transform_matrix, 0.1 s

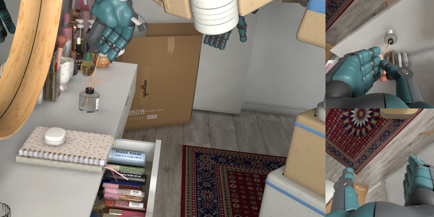R 661 -241 93, 0 0 -100, 0 100 0, 156, tips 0 -96 181, 43 93 184, 14 93 184, -14 93 184, -43 93 184. L 509 538 194, 42 0 -91, -26 96 -12, 0, tips 0 12 180, 43 -8 183, 14 -8 183, -14 -8 183, -43 -8 183. Camera -623 1373 605, 66 -65 -39, -67 -74 11
right matrix: -1.000 -0.001 -0.003 0.661 -0.001 1.000 -0.003 -0.241 0.003 -0.003 -1.000 0.093; gripper: 0.156; thumb: 0.000 -0.096 0.181; index: 0.043 0.093 0.184; middle: 0.014 0.093 0.184; ring: -0.014 0.093 0.184; little: -0.043 0.093 0.184
left matrix: -0.872 -0.256 0.418 0.509 -0.283 0.959 -0.002 0.538 -0.401 -0.120 -0.908 0.194; gripper: 0.000; thumb: 0.000 0.012 0.180; index: 0.043 -0.008 0.183; middle: 0.014 -0.008 0.183; ring: -0.014 -0.008 0.183; little: -0.043 -0.008 0.183

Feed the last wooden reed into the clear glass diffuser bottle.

right matrix: -1.000 -0.001 -0.001 0.661 -0.001 1.000 -0.002 -0.241 0.001 -0.002 -1.000 0.093
left matrix: -0.872 -0.256 0.417 0.509 -0.283 0.959 -0.003 0.541 -0.399 -0.120 -0.909 0.183; thumb: 0.000 0.010 0.178; index: 0.043 -0.007 0.183; middle: 0.014 -0.006 0.183; ring: -0.014 -0.007 0.183; little: -0.043 -0.007 0.183
